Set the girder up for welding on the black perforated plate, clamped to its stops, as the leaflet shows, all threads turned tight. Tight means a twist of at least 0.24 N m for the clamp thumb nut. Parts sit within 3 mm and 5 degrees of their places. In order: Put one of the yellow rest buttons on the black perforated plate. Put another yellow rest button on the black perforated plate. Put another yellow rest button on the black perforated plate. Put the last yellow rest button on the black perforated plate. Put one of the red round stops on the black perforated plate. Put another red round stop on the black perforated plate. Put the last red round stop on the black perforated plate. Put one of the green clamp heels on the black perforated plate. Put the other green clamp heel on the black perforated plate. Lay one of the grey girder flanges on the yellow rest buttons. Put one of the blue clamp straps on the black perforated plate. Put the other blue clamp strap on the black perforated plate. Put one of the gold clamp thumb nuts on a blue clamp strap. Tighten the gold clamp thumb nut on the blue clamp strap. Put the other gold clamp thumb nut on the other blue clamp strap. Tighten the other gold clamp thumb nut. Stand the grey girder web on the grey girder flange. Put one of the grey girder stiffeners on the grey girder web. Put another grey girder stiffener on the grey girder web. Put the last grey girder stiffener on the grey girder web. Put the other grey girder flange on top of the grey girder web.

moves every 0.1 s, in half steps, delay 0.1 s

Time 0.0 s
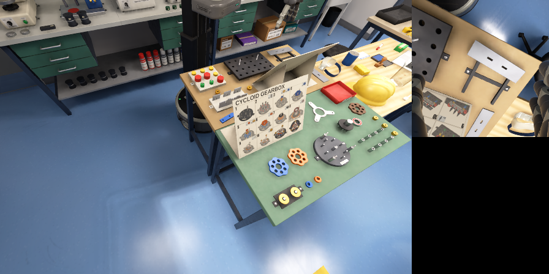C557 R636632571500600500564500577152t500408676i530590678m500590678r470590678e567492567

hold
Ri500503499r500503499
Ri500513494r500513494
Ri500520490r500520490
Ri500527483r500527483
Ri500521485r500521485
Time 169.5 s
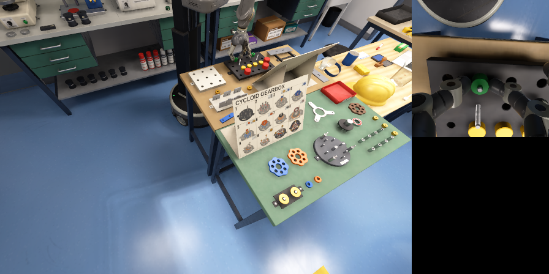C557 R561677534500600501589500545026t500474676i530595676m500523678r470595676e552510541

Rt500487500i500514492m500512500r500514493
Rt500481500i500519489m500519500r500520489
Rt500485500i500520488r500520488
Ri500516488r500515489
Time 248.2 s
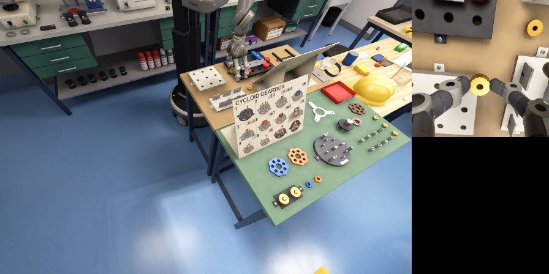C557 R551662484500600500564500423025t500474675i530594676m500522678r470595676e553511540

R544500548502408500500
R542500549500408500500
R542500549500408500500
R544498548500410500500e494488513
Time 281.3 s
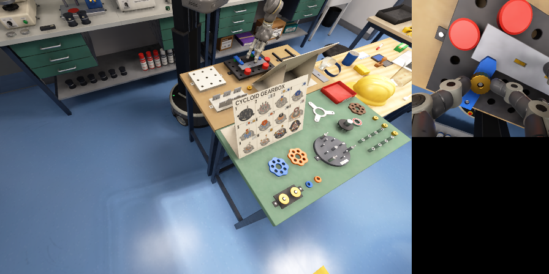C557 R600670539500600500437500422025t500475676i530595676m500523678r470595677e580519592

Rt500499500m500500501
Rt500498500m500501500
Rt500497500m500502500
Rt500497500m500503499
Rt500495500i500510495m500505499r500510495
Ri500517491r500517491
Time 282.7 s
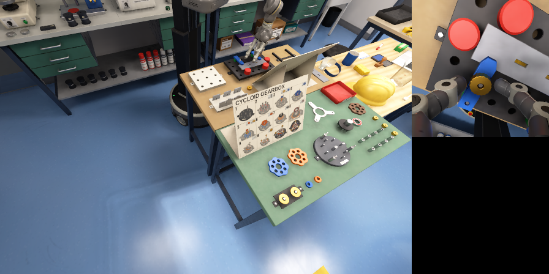C557 R600670540500600500437500422039t500468676i530624657m500530678r470624657e580520592

hold
Rt500505500m500495500
hold
Rt500505500m500495500
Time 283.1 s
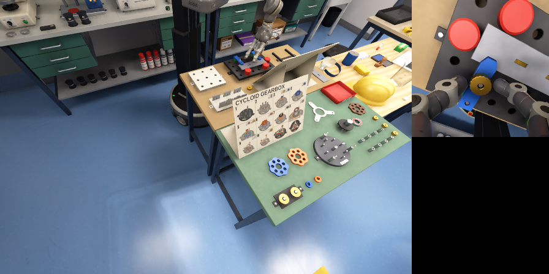C557 R600670540500600500437500422033t500471676i530625657m500527678r470625657e580520592

Rt500505500m500495500
Rt500505500m500501500
Rt500505498i500499501m500492497r500499501
Rt500515494i500496503m500476490r500496504
Rt500524489i500493506m500462482r500493506
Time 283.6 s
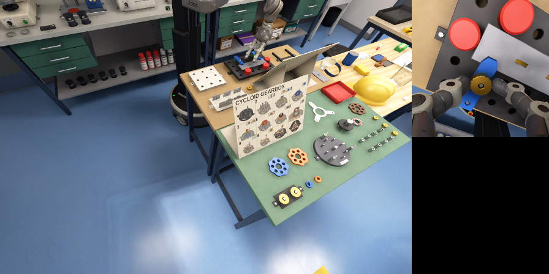C557 R600671540500600500437500422026t500475675i530623659m500524677r470624658e580520592

R500500500500506500500t500525489i500493506m500460481r500491508
R500498500500526500500t500525489i500492506r500491507
R500498500500546500500i500492506r500493505
R500498500500554500500i500492506r500494504
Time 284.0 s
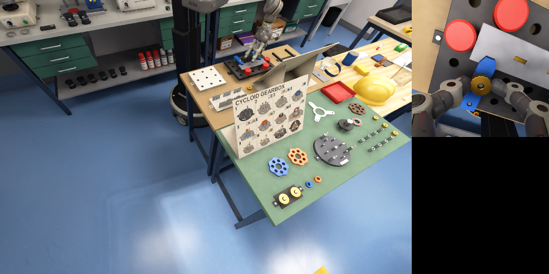C557 R600671540500600500424500435024t500476675i530613666m500523677r470612667e581521595

R502498498500556500500t500525489i500492505r500495503
R503498495500556500500i500494504r500495503e510520531
R503498495500556500500r500494503
R500500498500556500500i500496502r500494503
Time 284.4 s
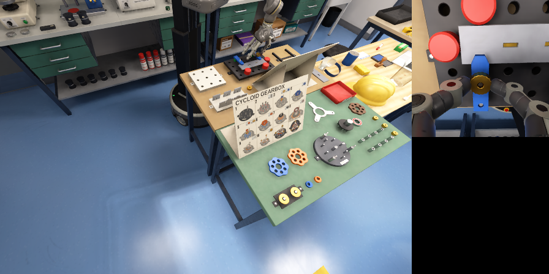C557 R600671540500600501406500466024t500476675i530606671m500523677r470607671e583524599

R500500498498552498500i500497501r500494503
R501498494498532498500i500498501r500494503
Ri500496502r500494503
R500498490500502500500
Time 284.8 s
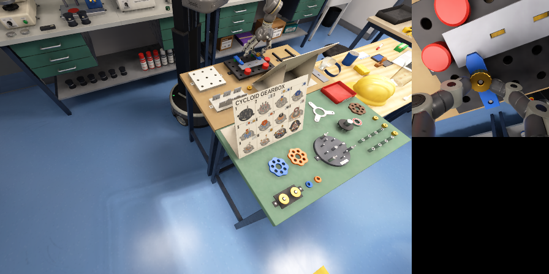C557 R600671541500600500400500495023t500476675i530602673m500522677r470598675e584527604

hold
Ri500497501r500498501
hold
Rt500518493m500473488r500499500
Rt500505498i500501500m500492497r500501500
Rt500499500i500502499m500501500
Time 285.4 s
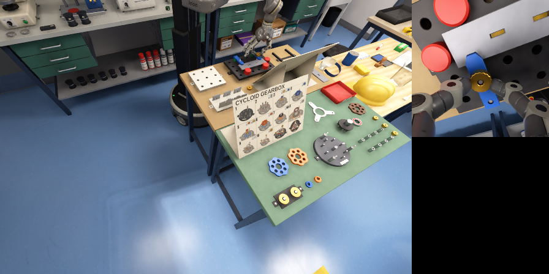C557 R600671541500600501400500495023t500476675i530597675m500522677r470595676e584527604

Rt500498500m500502500
Rt500497500m500502500
Rt500496500i500502499m500503500r500501499
Rt500494500i500513492m500505500r500513492
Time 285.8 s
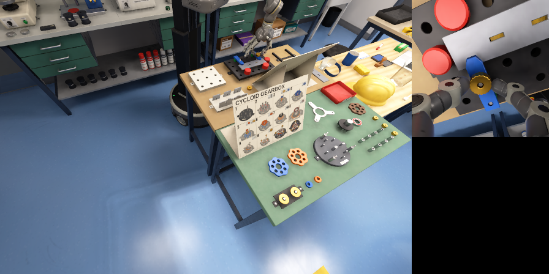C557 R600670539500600500400500495031t500472675i530599674m500526677r470597676e584527603

Ri500516490r500520487
Ri500516489r500520487
Ri500512491r500514490
Ri500509493r500509493
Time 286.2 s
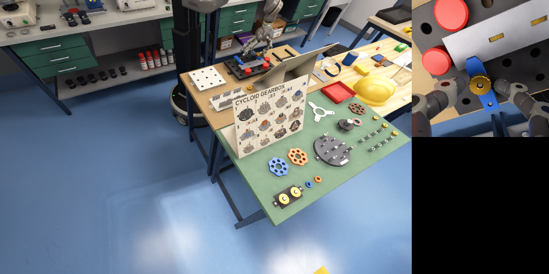C557 R600670539500600500400500495040t500467675i530616664m500530678r470617663e584527603

R500498500i500506495r500506495
R500496500i500504497m500501501
R500490500i500503498
R500482500
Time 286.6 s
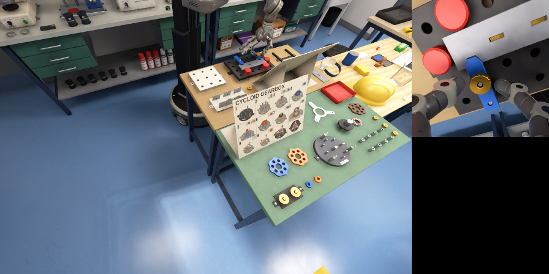C557 R600670540500600500400500495041t500467675i530624657m500531678r470624658e584527604

R500472500
R496468493500494500500
R489472465496472501500
R481480434494448499500
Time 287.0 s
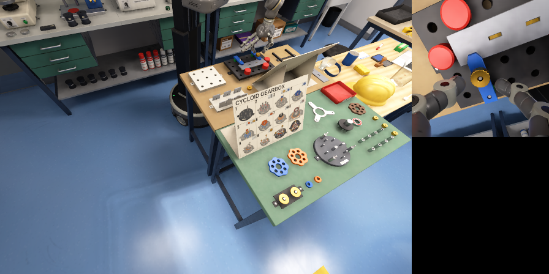C557 R599664538500600500400500491042t500467675i530625657m500531678r470624657e581522603

R475488413493432497500
R470492402493424497500
R469496404493422495500
R470496408495424495500
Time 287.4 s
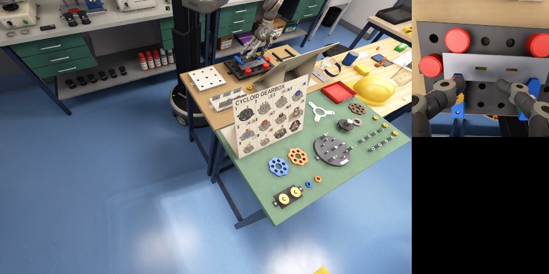C557 R594661519503600495419500441042t500467675i530625657m500531678r470624657e577516581

R470498408495428495500
R472500412496430493500e461490394
R473502414496432493500
R473504414498432492500
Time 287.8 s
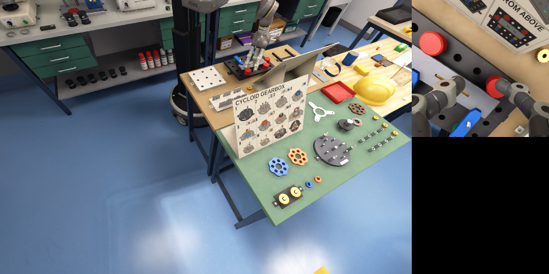C557 R588661499511599496462500407042t500467675i530625657m500531678r470624657e568513557

R472510412498430492500
R472516410500430490500
R472534408502428491500
R472550410502430491500
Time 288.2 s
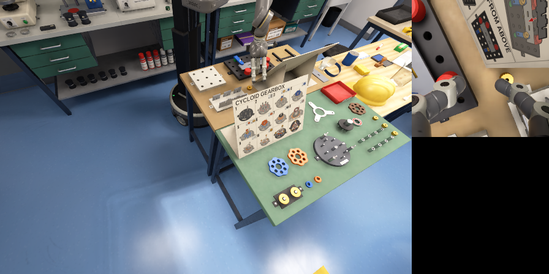C557 R582664480517599503516501401042t500467675i530625657m500531678r470624657e557520534

R480556441501452494500
R490548471499478496500
R499526494
hold
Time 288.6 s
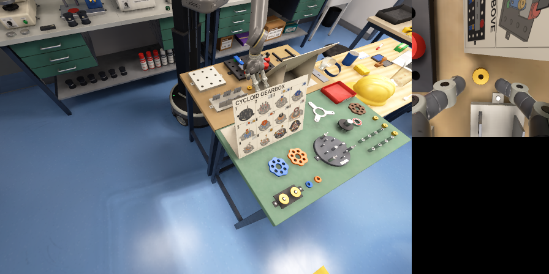C557 R578675469518598510545501411042t500467675i530625657m500531678r470624657e553530522

hold
R500500500500500500500
hold
hold
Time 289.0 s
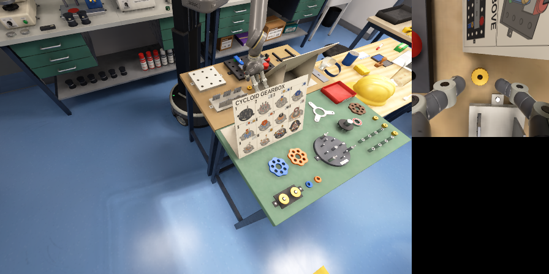C557 R578675468518598509545500411042t500467675i530625657m500531678r470624657e553530522

R502512502
R503522504
R502530502
R500532500e507522493
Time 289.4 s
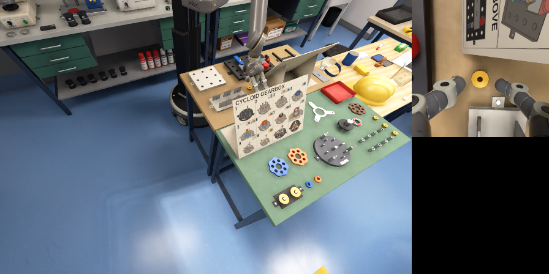C557 R579679469518598510545500411042t500467675i530625657m500531678r470624657e554533521

R500528500e507522493
R500522500e503516493
R500512500
R498508500
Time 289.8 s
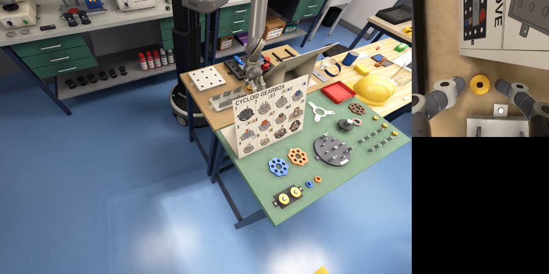C557 R579684469518598510545501411042t500467675i530625657m500531678r470624657e555537519

hold
hold
R500502502500500500500t500503501m500495500
Rt500504501
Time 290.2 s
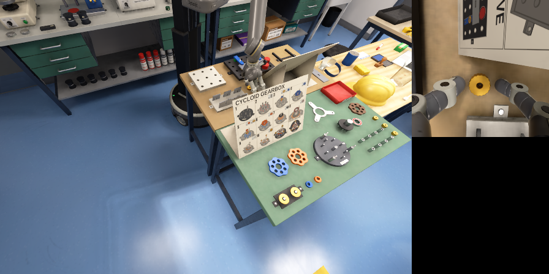C557 R579685469518598509545500411041t500467675i530625657m500531678r470624657e555537519

Rm500494500
Rt500505500m500494500
Rt500506500m500495500
Rt500506500m500499500
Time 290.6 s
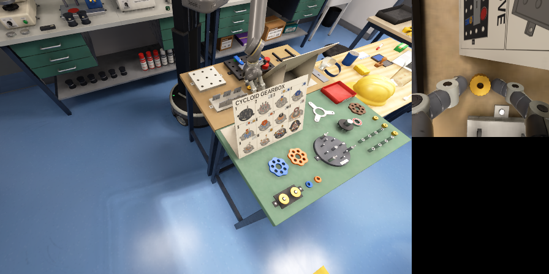C557 R579685469518598510545500411031t500470676i530625657m500525678r470624657e555537519

Rt500502500
Rt500505498i500499501m500490497r500498501
Rt500510496i500495504m500481493r500493506
Rt500515495i500491508m500476491r500492506
Rr500492506
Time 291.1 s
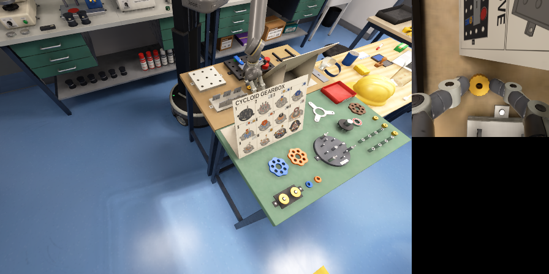C557 R579685469518598510545501411025t500473676i530620661m500522678r470619662e555537519

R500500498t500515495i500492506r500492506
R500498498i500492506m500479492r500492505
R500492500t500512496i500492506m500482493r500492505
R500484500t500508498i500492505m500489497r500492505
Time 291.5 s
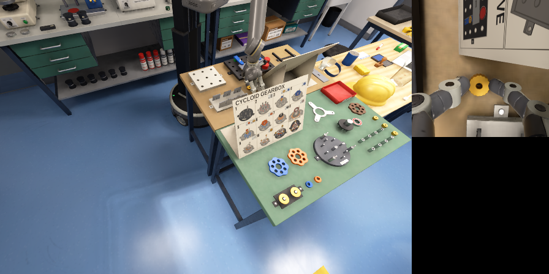C557 R579684469518598510545500411025t500473676i530611668m500522678r470608669e555536519

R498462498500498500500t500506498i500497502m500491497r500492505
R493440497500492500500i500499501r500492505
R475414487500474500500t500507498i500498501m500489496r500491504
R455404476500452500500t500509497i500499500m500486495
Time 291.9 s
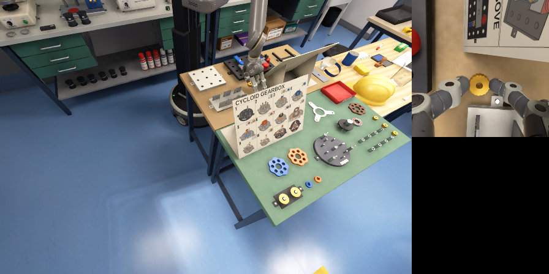C557 R576672468518598511553500415026t500473676i530606671m500522678r470599675e552528522

R433426462500430500500t500510497i500502499m500484494
R420456459502414502500t500512496m500482493r500499501
R422482464502408502500t500513496m500480493e461512467
R433494479502404502500t500515495m500478491
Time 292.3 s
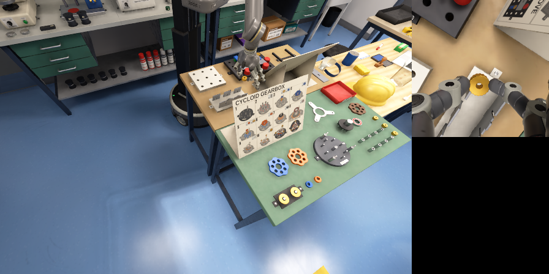C557 R560660460509598519592499461025t500473676i530606672m500522678r470595676e541524518

R452500503500404502500
R470500522500406502500
R486500542500406502500
R497500556500406500500
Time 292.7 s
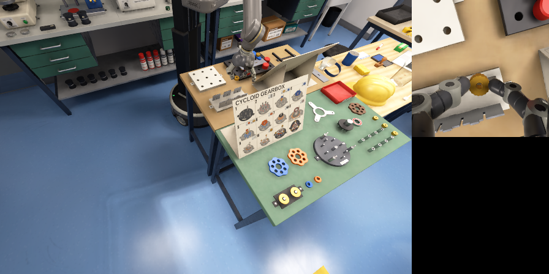C557 R552660464494598520595500532025t500473676i530606671m500522678r470595676e538522518

R505500568500406500500
R511498577500406502500
R519498584500406502500e523460553
R526498591500406502500
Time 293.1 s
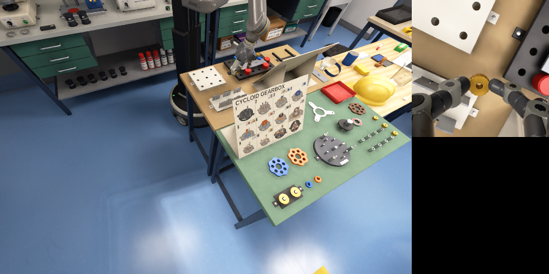C557 R554660480482598510549500587025t500473676i530607671m500522678r470595676e540514527

R529500596500408500500
R528500600500408500500
R528502600500408500500
R530502600500408502500
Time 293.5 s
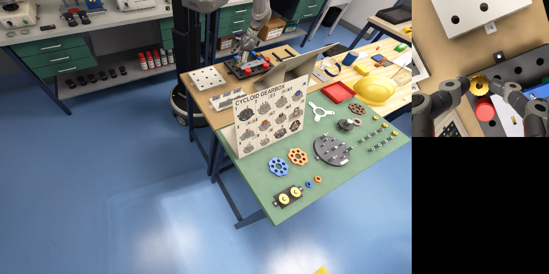C557 R560661501480598495479500598025t500473676i530607671m500522678r470595676e544505539

R528506599500408502500
R524512593500414500500
R518518572502434500500
R513518546502458500500
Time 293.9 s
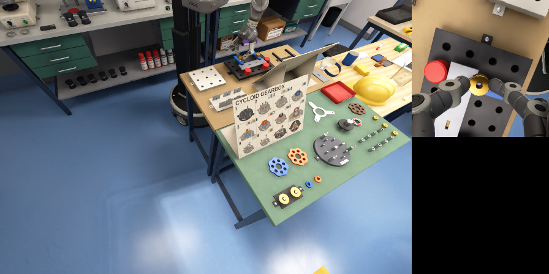C557 R566663521486598484425500567025t500473676i530607671m500522678r470595676e551502551

R506512521502480500500
hold
hold
hold
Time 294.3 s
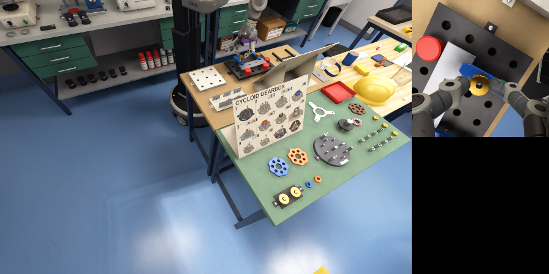C557 R567665523488598484420500559025t500473676i530607671m500522678r470595676e553503553

hold
R500500500
R498502498
R497504496498500500500
R497508496
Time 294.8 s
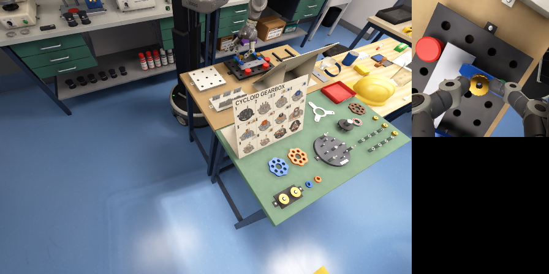C557 R567665523488598484420500560025t500473676i530607671m500522678r470595676e553503553

R498512498
R500512498
R500510500e517508505
R500508500
